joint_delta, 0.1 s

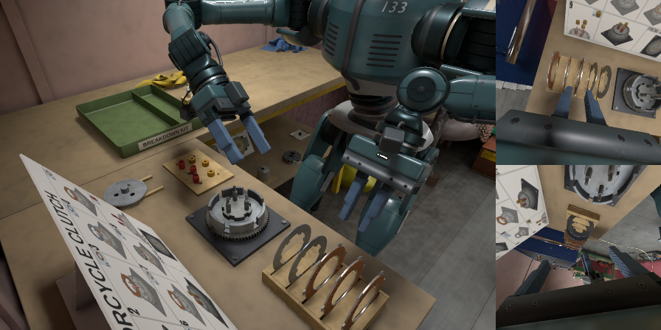R joints 92 33 -93 97 -60 46 -70, 472 33 210, -1 76 -65, -86 -34 -38, 110. L joints 96 64 -102 136 -122 75 -103, 420 222 149, 50 0 -87, 1 -100 1, 25. Torso joints 395. Base. Camera 784 379 515, -54 -61 -58, -74 67 -1

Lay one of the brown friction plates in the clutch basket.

L497500498499496499501493 B500500500
